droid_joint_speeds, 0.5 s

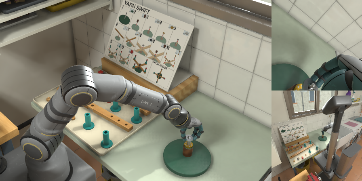R joints 65 26 35 106 -19 17 2, 488 -249 116, 0 2 -100, 93 -38 -1, 23, tips 13 20 105, 18 57 106, 3 55 105. Torso joints 579. Base. Camera -265 -717 991, 57 56 -61, 70 -72 0

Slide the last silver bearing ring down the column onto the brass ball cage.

[-0.06, 0.05, -0.08, 0.02, -0.04, -0.08, 0.03, 0.89, 0.000, 0.000, 0.000, 0.000, 0.000, 0.000, 0.000, 0.000, 0.000, 0.000, 0.000, 0.000, 0.000]
